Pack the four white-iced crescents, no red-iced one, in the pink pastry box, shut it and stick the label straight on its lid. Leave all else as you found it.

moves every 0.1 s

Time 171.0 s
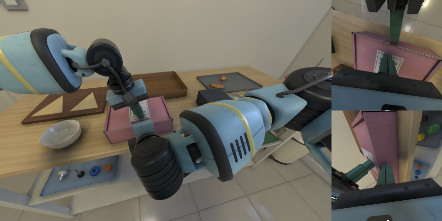C542 R476579313467556576522583449000e566532295 L475572324524597508407525475001e394523285 E501541

hold
hold
L501497498
L501492501
L501492521
L501497541
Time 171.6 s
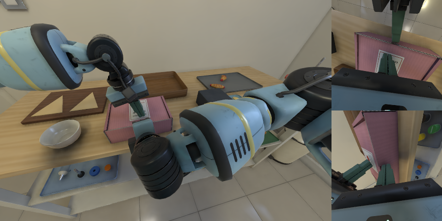C541 R476579313467555576522583449001e566532295 L476570327524597507407525475001e396522286 E501541

L501501551
L501502549
L501505531
L501509510
L502507492e496497498
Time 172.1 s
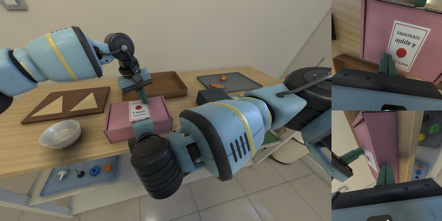C542 R476579313467555576522583449001e566532295 L476572346525597506407525475001e406526291 E501541

L504505481e492495496
L506506476
L507507473
L508507472
L508507472
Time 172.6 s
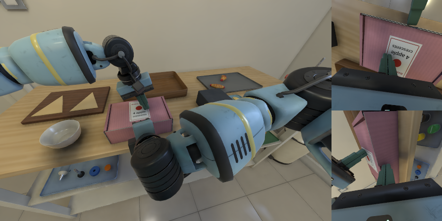C541 R476579312467555576522583449000e566532295 L479572336524597509407526475001e402523289 E501541

L508507472498501500500
L507506473
L505500481
L500494493
L485493514
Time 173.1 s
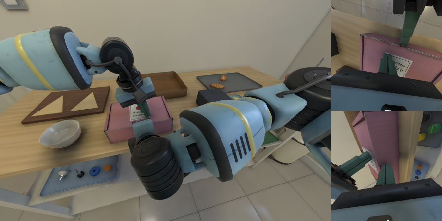C542 R476579313467555576522583449001e566532295 L481572326524597507406525475001e400522287 E501541

L468496530
L460500538
L462500537
L476505523
L492509506
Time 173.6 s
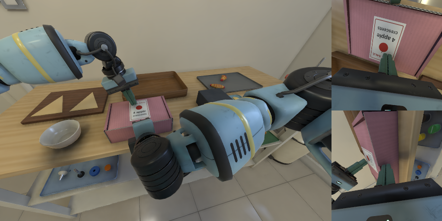C542 R476579313467555576522583449001e566531295 L465570342525597506407525475001e396526286 E501541

L502508491
L505505481
L507506474e493495495
L508506473e493496495
L509507472
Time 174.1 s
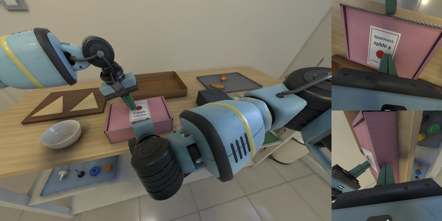C542 R476579313467555576522583449000e566532295 L466572335524597508407525475001e392525284 E501541

L508507472
L508507472
L508507474
L506506481
hold
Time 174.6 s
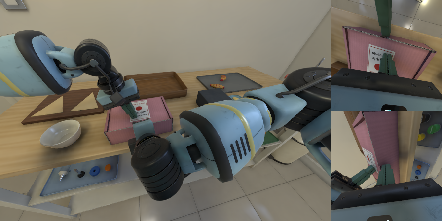C541 R476579313467555576522583449000e566532295 L468573325524597509406525475001e389524282 E501541

hold
hold
R512491494500500500508 L500485495
R526482490500500500525 L494466492498500500519
R540474499 L479460487
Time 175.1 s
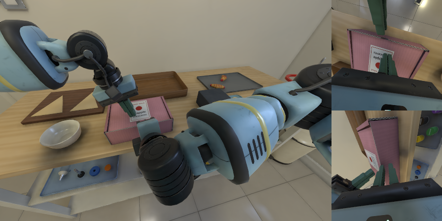C542 R482575310467555576522583449019e571529294 L468566322524597507406525475001e389521280 E501541

R548472513500500500523e559482483 L463468480499500500539e470491473
R551470521e565482475 L453475476e463495466
R552470523500500500520e564487470 L449477474499500500531
R552470522e560492466 L449477473
R549472521e553495465 L452479475
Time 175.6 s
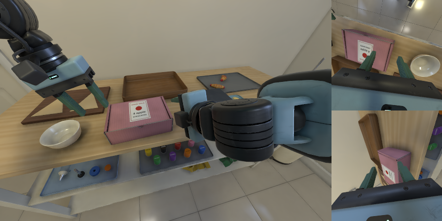C542 R506561319467555576522583449059e604522281 L447553311524597507407525475060e371520263 E501541

R530482513 L470487484
R511493505 L488495494
hold
hold
hold
